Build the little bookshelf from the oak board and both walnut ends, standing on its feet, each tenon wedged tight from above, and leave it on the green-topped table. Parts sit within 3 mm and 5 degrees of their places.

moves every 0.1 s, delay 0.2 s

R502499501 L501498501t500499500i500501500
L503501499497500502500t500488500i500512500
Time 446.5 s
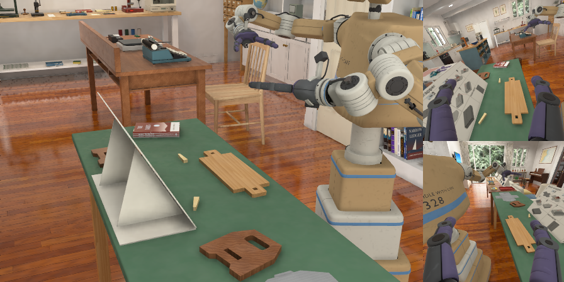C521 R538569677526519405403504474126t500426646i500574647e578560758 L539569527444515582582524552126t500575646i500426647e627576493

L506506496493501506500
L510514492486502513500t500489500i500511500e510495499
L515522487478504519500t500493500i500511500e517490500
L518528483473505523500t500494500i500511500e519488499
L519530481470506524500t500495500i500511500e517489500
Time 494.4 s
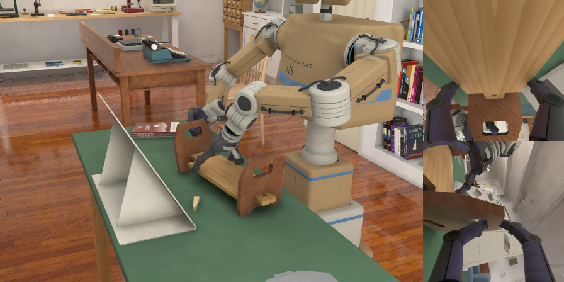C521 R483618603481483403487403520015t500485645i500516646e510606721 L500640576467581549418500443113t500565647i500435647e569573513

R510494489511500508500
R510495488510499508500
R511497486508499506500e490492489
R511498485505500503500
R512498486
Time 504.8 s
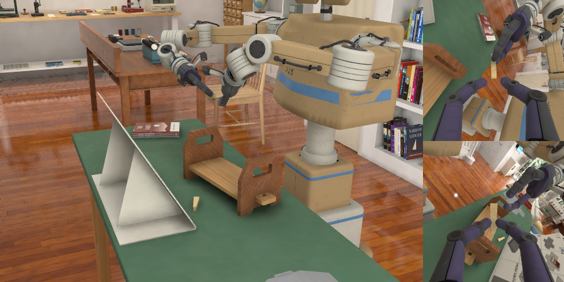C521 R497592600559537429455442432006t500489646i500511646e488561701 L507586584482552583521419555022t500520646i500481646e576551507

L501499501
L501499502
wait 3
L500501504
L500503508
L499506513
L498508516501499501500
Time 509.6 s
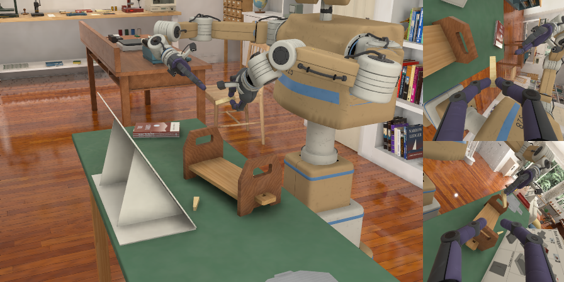C521 R488586611559537428455442432023t500480646i500520647e489555706 L515588574469553579475415547005t500510645i500489646e591556499

L528506450512471475500
L527509451514471476500
L527513452515471477500
L526515453515472478500
L525517455515473480500
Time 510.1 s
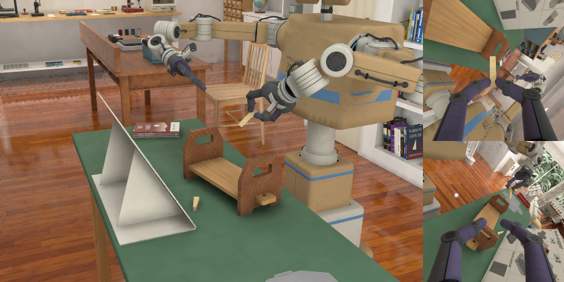C521 R489586610559537429455442432023t500480646i500520647e489555706 L529591546453555570424435501005t500510645i500489646e619558495

L521521462514476483500
L516526473511482487500
L508531486507488492500
L501536497503494496500
L497538505500498499500
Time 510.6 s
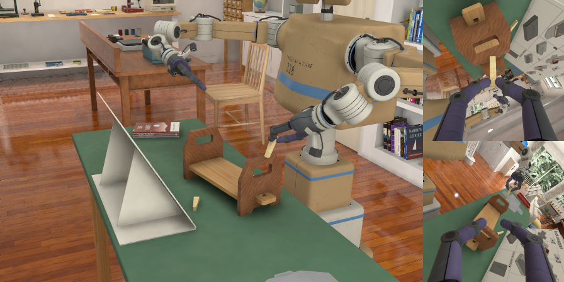C521 R489586610559537429455442432023t500480646i500520647e489555706 L540602524442555560419469451005t500510645i500489646e636559498

L496537508
L497531507
L498522506
L499512504
hold
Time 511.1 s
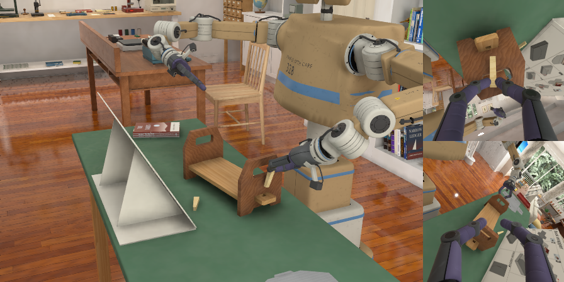C521 R489587610559537429455442432023t500480646i500520647e489555706 L539622524441556559421474445005t500510645i500489646e634562497

hold
hold
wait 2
R501499503 L500497502
hold
L500498502
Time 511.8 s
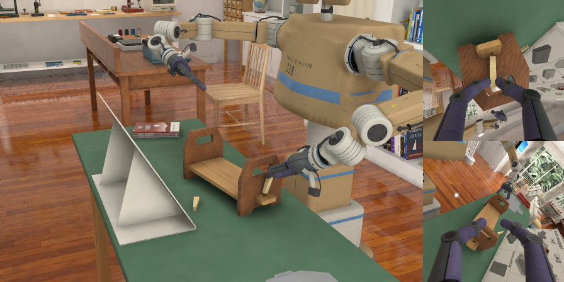C521 R489587610559537429455442432023t500480646i500520647e489555706 L538625525441556558421473445005t500510645i500489646e633563497

hold
hold
L498503504501502499500
L497506506501503498500
L498506505
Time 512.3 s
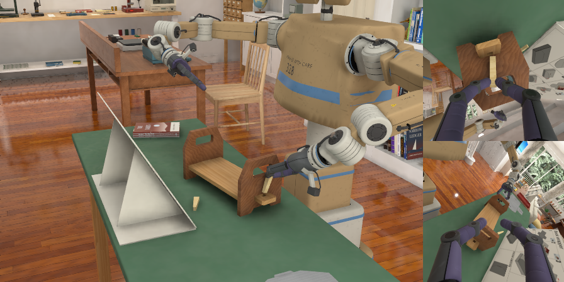C521 R489587611559537429455442432023t500480646i500520647e489555706 L538625525441556559421473445005t500510645i500489646e633563497

L500503503
L501501502
hold
L502499502501500499500
L501498502502500498500e495498499
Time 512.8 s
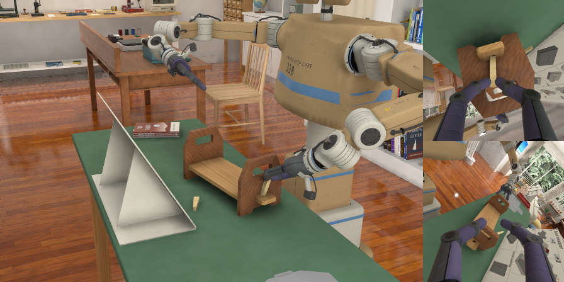C521 R489587611559537429455442432023t500480646i500520647e489555706 L537628527443556560419475447005t500510645i500489646e629565497

L500498501502500496500e491498497
L498499500503500495500
L497501499505501492500
L495501497507501490500
L494501498508500489500
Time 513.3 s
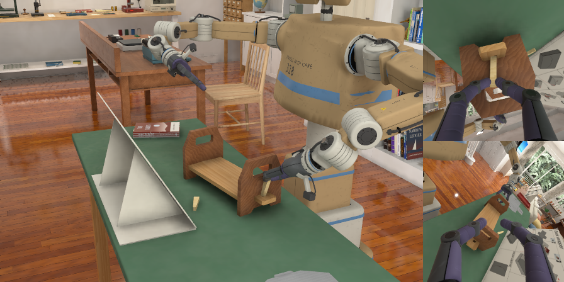C521 R489587611559537429455442432023t500480646i500520647e489555706 L537628527447557563417483446005t500510645i500489646e627564496

L494502498506500490500
L497501500503500494500
L499499501
hold
hold
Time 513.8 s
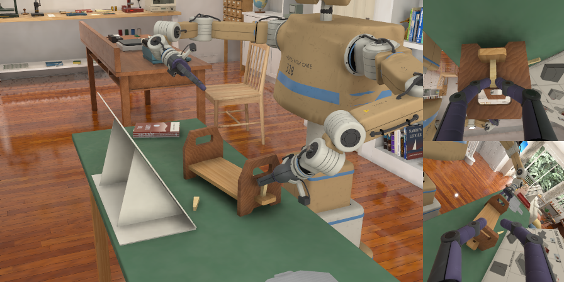C521 R488587611559537429455442432023t500480646i500520647e489555706 L534630525456557569416502446005t500510645i500489646e617566495

L500505501
L500511502
L500511502
L500508502
L501506502
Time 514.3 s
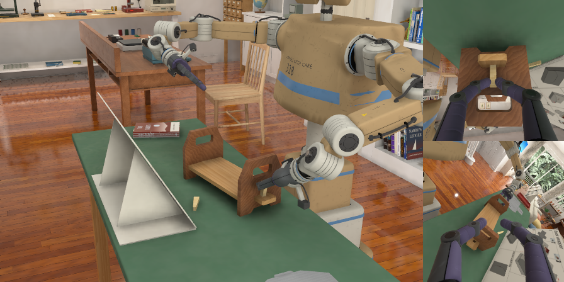C521 R489587611559537429455442432023t500480646i500520647e489555706 L534633525457558569416502446005t500510645i500489646e616567495

L501504501
L500501501
L500500502
hold
L501499501
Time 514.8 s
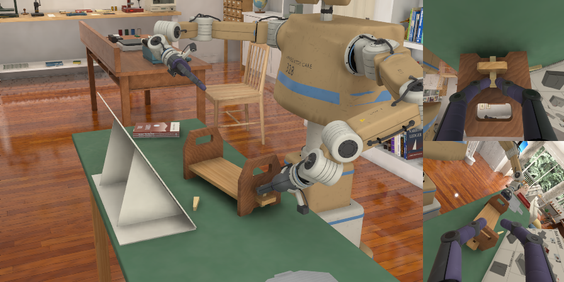C521 R489587611559537429455442432023t500480646i500520647e489555706 L534636526456558569416502446005t500510645i500489646e615568496

hold
L501498501
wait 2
Lt500482491i500529483
Lt500494498i500511496
Lt500501500i500499500
Lt500503500i500497500
Lt500505500i500495500
Lt500508500i500493500
hold
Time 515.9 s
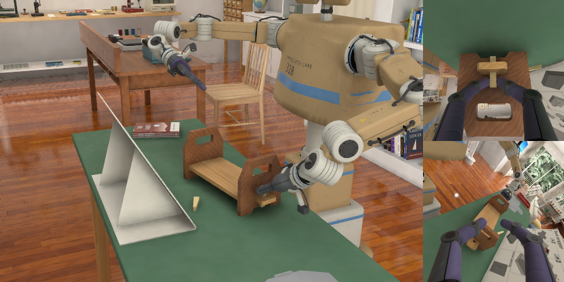C521 R489587611559537429455442432023t500480646i500520647e489555706 L534636525456558569416502446010t500513645i500486646e615568496

hold
L501498501
L504494496
L508489490
L510486488
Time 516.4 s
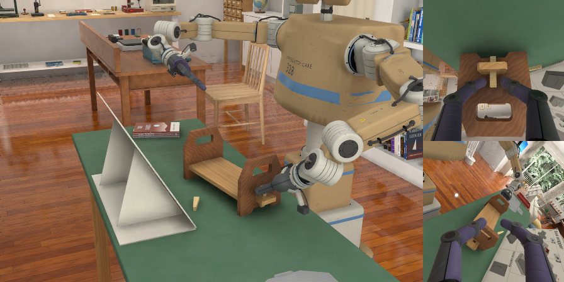C521 R489587611559537429455442432023t500480646i500520647e489555706 L534636525456558569416502446024t500520645i500480646e615568496

L509487488
L505492493t500500501
hold
L501498502
hold
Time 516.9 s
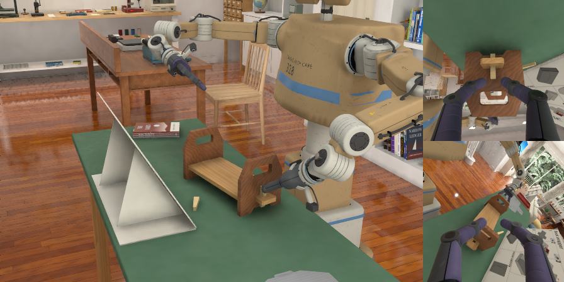C521 R489587611559537429455442432023t500480646i500520647e489555706 L538631519456558569416501446024t500521646i500480647e618565495

L501497502t500506500i500494500
L499490502500499499500t500518500i500482500
L495479503499498498500t500523500i500477500
L491463504498496496500
L488450506497495493500
L484443507497493491500
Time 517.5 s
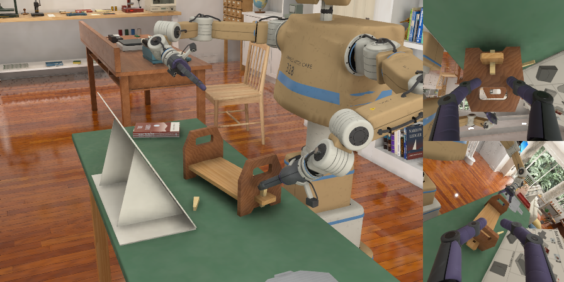C521 R489587611559537429455442432023t500480646i500520647e489555706 L537627520456559568417502444052t500535647i500467647e618564495

L481443508496492491500
L478443509495490490500
L475446511495489488500e464467504
L470452513494486486500e457456510
L465463514492483485500e453453517
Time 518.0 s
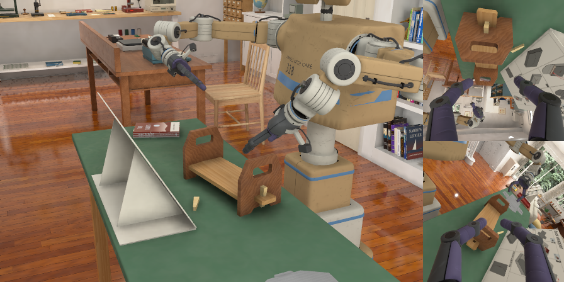C521 R489587611559537429455442432023t500480646i500520647e489555706 L528599522456570557427510432071t500544646i500457647e613555495

L461482514491479485500e450458523
L461502515490478485500e451465528
L464522513490479487500e452479528
L468538512491481490500e455498524
L473549510493484493500e459513519
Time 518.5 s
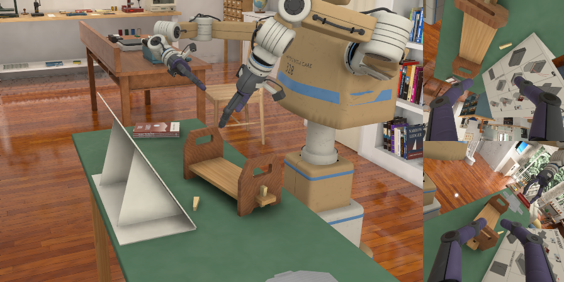C521 R489587611559537429455442432023t500480646i500520647e489555706 L509586528463587533457515411071t500544646i500456647e589533505

L476554509494486495500
L480557508494488496500
L483560507494489496500
L486558507495490497500
L488555506496491498500
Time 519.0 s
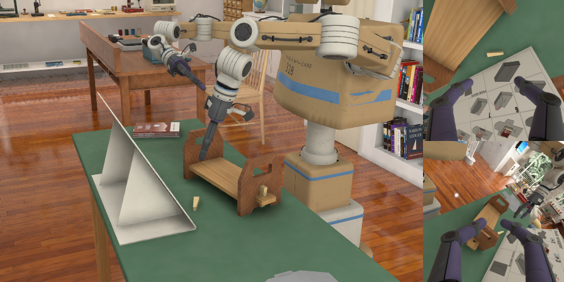C521 R488587611559537429455442432023t500480646i500520647e489555707 L494612532471595510487507401071t500544646i500456647e568538516

L492542504497494499500
L496528503498496500500
L500514502
hold
L502500500500500500500
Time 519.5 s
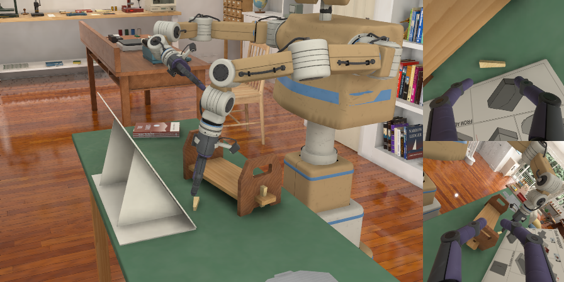C521 R488587611559537429455442432023t500480646i500520647e489555707 L488636534474597500501500400071t500544646i500456647e557551524

hold
hold
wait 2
L502499500
L503500500
hold
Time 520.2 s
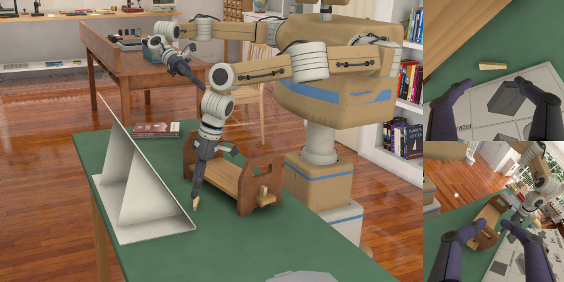C521 R488587611559537429455442432023t500480646i500520647e489555707 L488638535474597500501500400071t500544646i500456646e557552524

L502499500
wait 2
L501507501
L501516501
L502519501
L502518500
